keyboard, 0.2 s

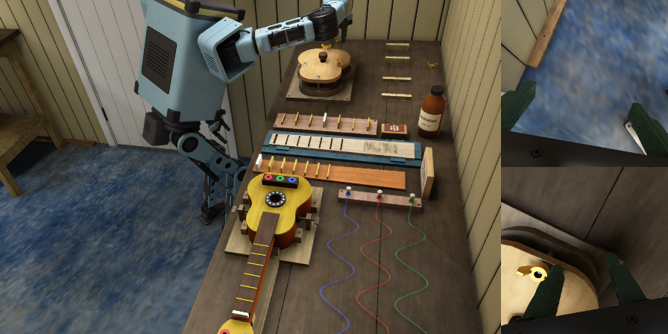R 296 828 1701, 0 100 0, 91 0 42, 51. L -292 1464 1938, 52 85 -6, -12 1 -99, 110. Base. Camera 1825, -7 66 74, 99 10 0

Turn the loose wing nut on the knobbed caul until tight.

R> d2 s4
